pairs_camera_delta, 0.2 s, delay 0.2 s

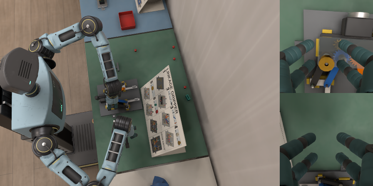R -69 222 1269, 2 39 92, -99 16 -4, 30, tips 18 -23 131, 19 23 131, -19 23 131, -19 -23 131. L -168 59 1383, -17 40 90, -23 -90 36, 35, tips 19 26 131, 19 -26 131, -19 -26 131, -19 25 131. Base. Camera 1371, -2 -37 -93

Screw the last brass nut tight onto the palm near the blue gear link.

R: position x=+0 y=+0 z=+0 grip=-1 thumb thumb_x=+0 thumb_y=+0 thumb_z=+0 index index_x=+0 index_y=+0 index_z=+1 middle middle_x=+0 middle_y=+0 middle_z=+0 ring ring_x=+0 ring_y=+0 ring_z=+0 | L: position x=+1 y=+0 z=+0 rotation rx=-0.2 ry=-0.5 rz=-1.7 grip=-3 thumb thumb_x=+0 thumb_y=-4 thumb_z=+0 index index_x=+0 index_y=+4 index_z=+0 middle middle_x=+0 middle_y=+5 middle_z=+0 ring ring_x=+0 ring_y=-5 ring_z=+0 | base forward=+0 left=+0 turn_left=+0.0
